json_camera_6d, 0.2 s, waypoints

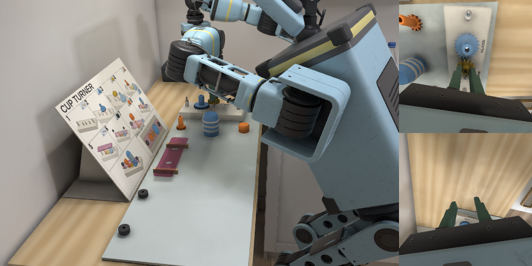R -11 -328 1557, 4 89 45, 95 -17 25, 40. L 53 -134 1399, 4 89 46, 41 -43 80, 18. Base. Camera 1452, -5 -89 -45
{"right": {"position": [-0.011, -0.328, 1.557], "rotation": [-0.300, -0.416, 0.859, 0.953, -0.171, 0.250], "gripper": 0.040}, "left": {"position": [0.053, -0.134, 1.399], "rotation": [-0.909, -0.161, 0.384, 0.415, -0.430, 0.802], "gripper": 0.018}, "base": [0.000, 0.000, 0.000]}

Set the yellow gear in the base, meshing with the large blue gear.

{"right": {"position": [-0.011, -0.328, 1.557], "rotation": [-0.300, -0.416, 0.859, 0.953, -0.171, 0.250], "gripper": 0.040}, "left": {"position": [0.053, -0.127, 1.402], "rotation": [-0.909, -0.162, 0.384, 0.415, -0.430, 0.802], "gripper": 0.009}, "base": [0.000, 0.000, 0.000]}
